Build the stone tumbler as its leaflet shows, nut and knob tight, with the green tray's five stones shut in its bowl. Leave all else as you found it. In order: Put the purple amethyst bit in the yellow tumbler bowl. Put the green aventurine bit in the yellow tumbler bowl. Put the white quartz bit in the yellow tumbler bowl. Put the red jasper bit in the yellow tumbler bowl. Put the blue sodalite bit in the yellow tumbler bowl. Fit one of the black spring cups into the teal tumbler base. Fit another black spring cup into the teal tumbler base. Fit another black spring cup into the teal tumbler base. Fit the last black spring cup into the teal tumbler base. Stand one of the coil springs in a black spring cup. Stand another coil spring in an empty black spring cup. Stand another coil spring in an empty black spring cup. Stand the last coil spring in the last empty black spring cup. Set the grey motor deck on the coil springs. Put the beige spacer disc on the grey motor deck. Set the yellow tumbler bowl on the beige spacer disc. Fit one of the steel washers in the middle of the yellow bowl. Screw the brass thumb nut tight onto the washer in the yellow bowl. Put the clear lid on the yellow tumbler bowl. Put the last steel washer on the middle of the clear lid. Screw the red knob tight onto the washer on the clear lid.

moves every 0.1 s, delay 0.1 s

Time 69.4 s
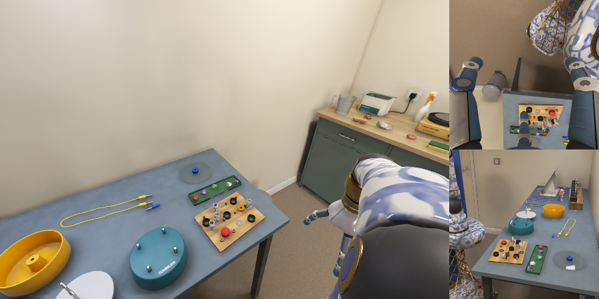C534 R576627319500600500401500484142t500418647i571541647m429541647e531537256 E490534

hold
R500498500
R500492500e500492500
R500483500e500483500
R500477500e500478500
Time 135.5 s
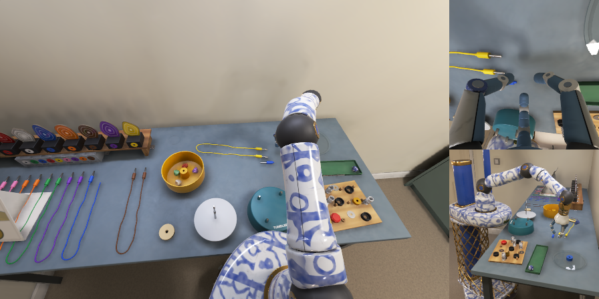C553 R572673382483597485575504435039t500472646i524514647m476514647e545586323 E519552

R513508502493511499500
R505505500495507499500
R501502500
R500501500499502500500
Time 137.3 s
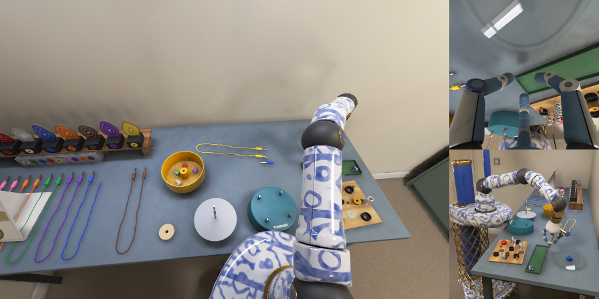C553 R606671373487598486554495416042t500471646i525515647m475515647e563588322 E519552

R550494485502507496500
R549494485502507496500
R549495485502508496500
R549496484503509496500
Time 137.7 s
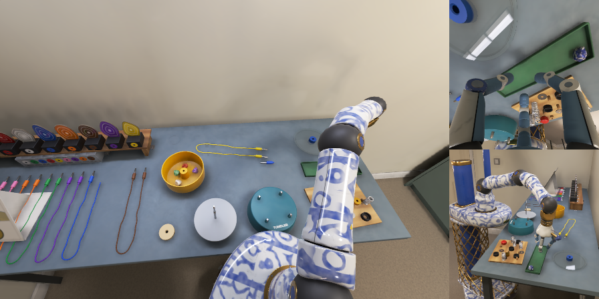C553 R627668367491599490544495410042t500471646i525515647m475515647e575589319 E519552

R549498484503509496500
R546501485504511495500
R540503487505512494500
R525504492504510495500
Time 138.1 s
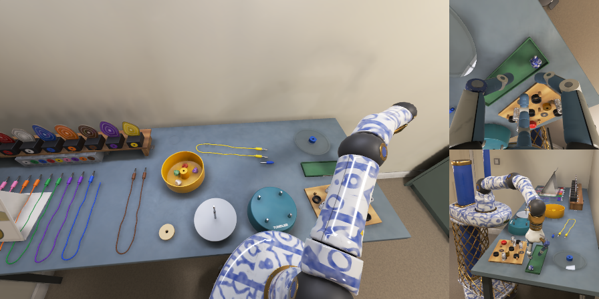C553 R647668360496600496529498404042t500471646i525515647m475515647e586592314 E519552

R511504496502506497500
R504503499501503498500
R501501500501502499500
hold
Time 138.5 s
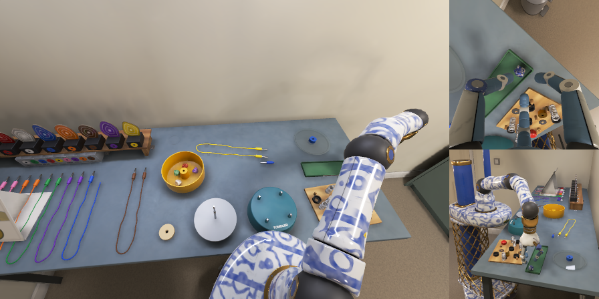C553 R652670359500600500522500402042t500471646i525515647m475515647e586591314 E519552

hold
hold
R500500500
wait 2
R497509502500497500500
R495518504500494500500
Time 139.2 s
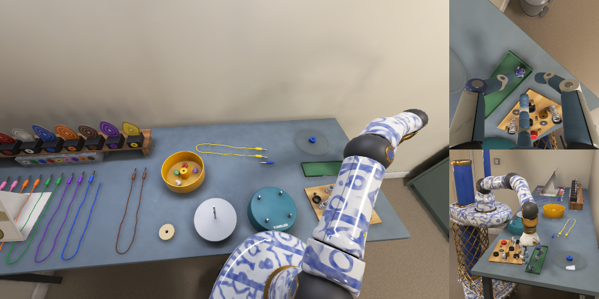C553 R652670359500600500521500402042t500471646i525515647m475515647e586592314 E519552

R495524504500494500500e498514506
R497524503
R494517502500498500500
R490508503
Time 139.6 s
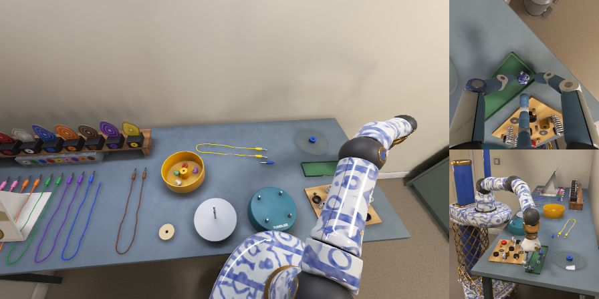C553 R650680360500600500528500404042t500471646i525515647m475515647e585597316 E519552

R487502503
R488500503
R489500503
R491500502
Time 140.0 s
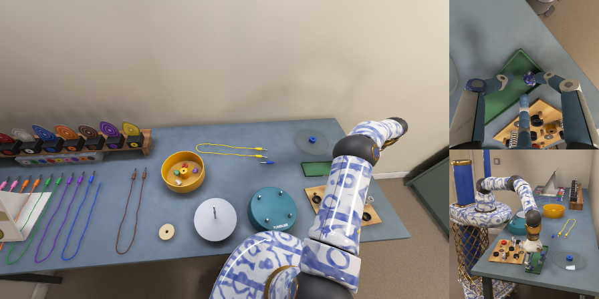C553 R645681362500600500529500404042t500471646i525515647m475515647e580594318 E519552

R495494501
R500488500
R502490499
hold
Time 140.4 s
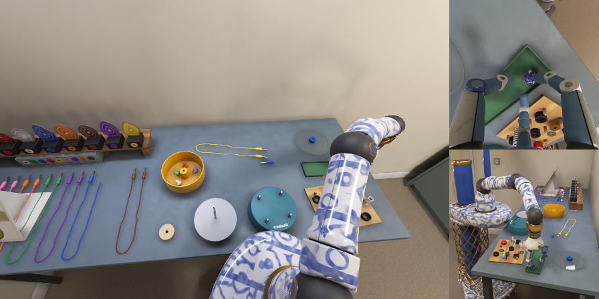C553 R644678362500600500529500404042t500471646i525515647m475515647e579592318 E519552

hold
hold
R501495500500503500500
R502489500500506500500t500502500i498499500m502499500
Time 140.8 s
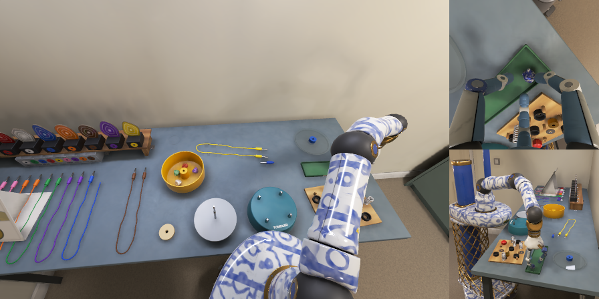C553 R644677362500600500527500404042t500471646i525515647m475515647e579592318 E519552

R502485499500510500500t500503499i496498499m504498499
R502484499500514500500t500502500i498499500m502499500
R503487500500515500500t500502499i497498499m503498499
R503491500500514500500t500504499i495497498m505497498
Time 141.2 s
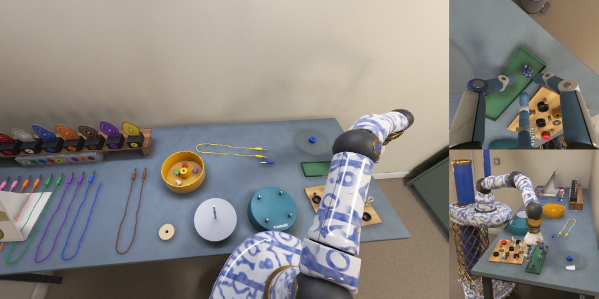C553 R645671362500600500510500400036t500474646i522513646m478513646e580590317 E519552

R502496500500511500500t500500501i501500500m499500500
R500498500500508500500t500499501i502501501m498501501
hold
hold
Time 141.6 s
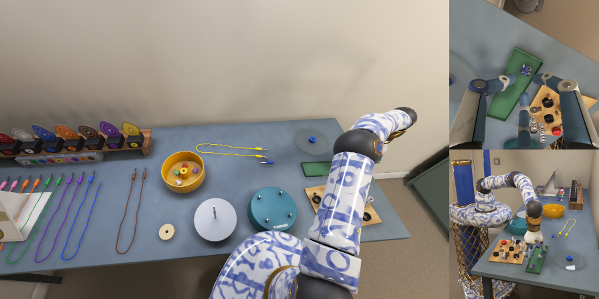C553 R646670362500600500497500400036t500474647i523513646m478513646e580590317 E519552

hold
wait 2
R502510500
R503521500
R503528500
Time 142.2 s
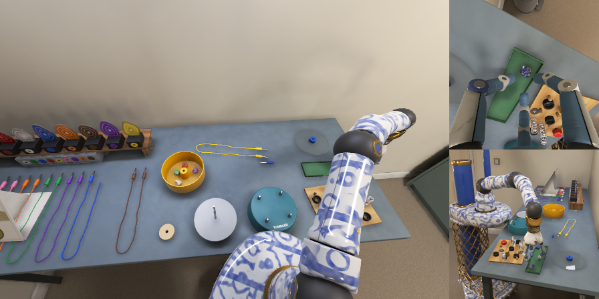C553 R646674362500600500497500400037t500474647i523513647m477513647e581592317 E519552

R502528500
R501521500
R501514500
R500507500
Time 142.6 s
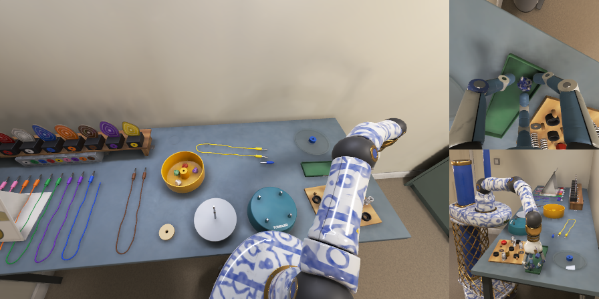C553 R647683362500600500497500400037t500474647i523513647m477513647e582597318 E519552

hold
R499502500
Rt500503500i499499500m502499500
Rt500505500i497498500m504498500
hold
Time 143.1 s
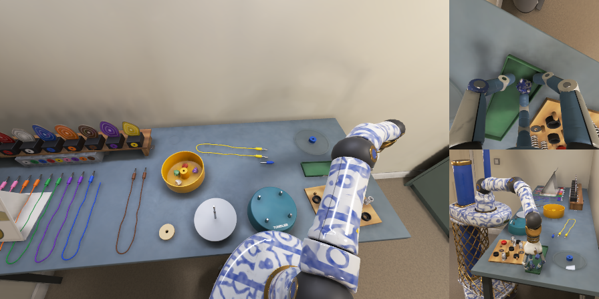C553 R647684362501600500497500400035t500475647i523513646m478513646e582597318 E519552

Rt500505500i497498500m504498500
Rt500505500i497498500m504498500
Rt500505500i497498500m504498500
Rt500505500i497498500m501499500
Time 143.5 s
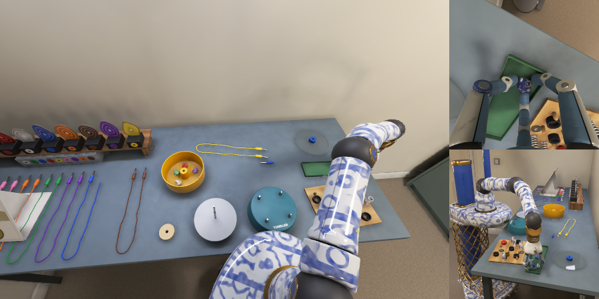C553 R647683362501600500498500400026t500481647i520511646m482511647e582597318 E519552

Rt500502499i497499499m503498499
Rt500505497i494497497m506496497
hold
Rt500506498i493496498m507495497
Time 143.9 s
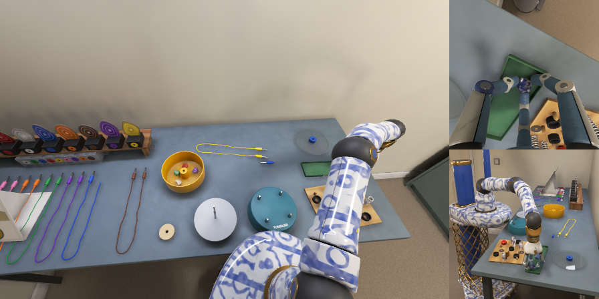C553 R647684362500600500498500400024t500482646i519511646m482511646e582597318 E519552

hold
hold
R500495500
R499488500499499500500
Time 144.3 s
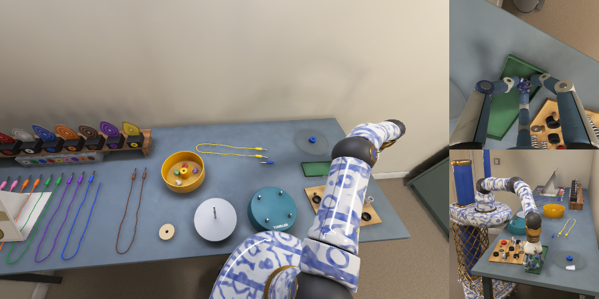C553 R647683362500600500498500400024t500482647i518511647m482510646e582597318 E519552

R495483499499493500500
R488482499499487499500e486485504
R477482498498483499500e472480506
R465481498497481498500i494496497m508497497e463472506
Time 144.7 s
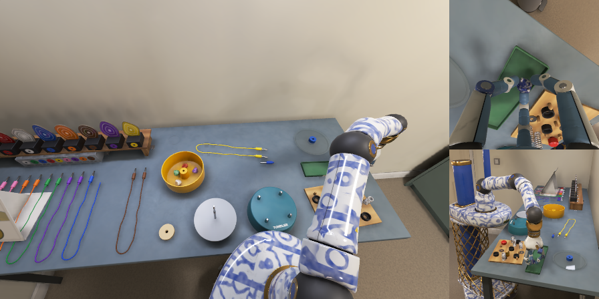C553 R642676361501600499514498401024t500482647i518511647m482510646e575590319 E519552

R454482497497482499500e456468503
R447484496498483499500
R444486496497484499500
R443487496497485500500
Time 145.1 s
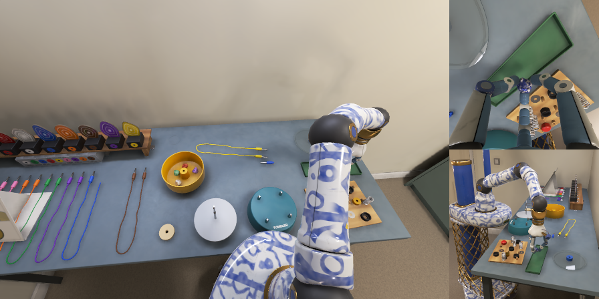C553 R621669360505600496538495408024t500482647i519511647m483511646e556577319 E519552

R442488496497486500500
R443490495497487500500
R442491496497488500500
R442491496497489500500
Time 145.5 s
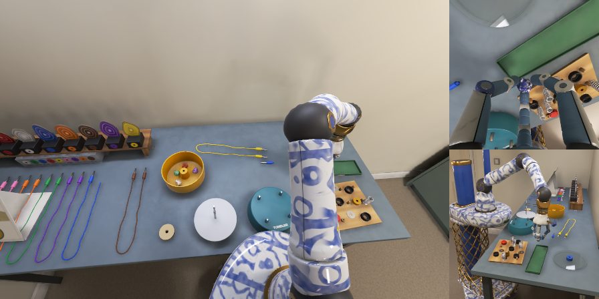C553 R597665358506600494555492417024t500482647i519511647m483511646e538566313 E519552

R443492496497489500500e462486483
R442493495497489500500e463489482
R443493495497489500500e467489481
R443493496498489500500e470490481
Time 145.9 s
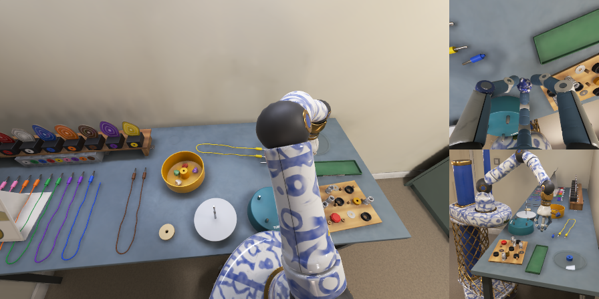C553 R573661356508599492568488428024t500482647i519511647m483511646e523560305 E519552

R443494496498490501500
R443495495497490501500
R443495495497489500500
R443495495497489500500
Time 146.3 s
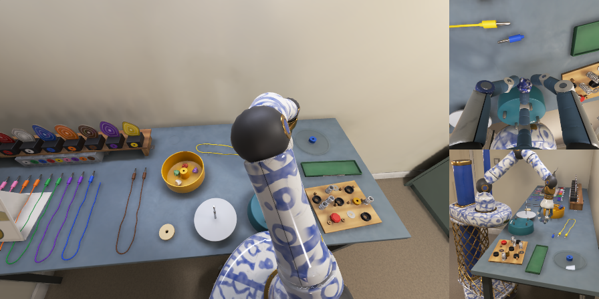C553 R548659355509599490579487440024t500482647i519511647m483511646e511557297 E519552

R443496495497490501500
R443497496498490501500
R442497496498489501500
R443497495497489500500i493497497m507496497e479506488
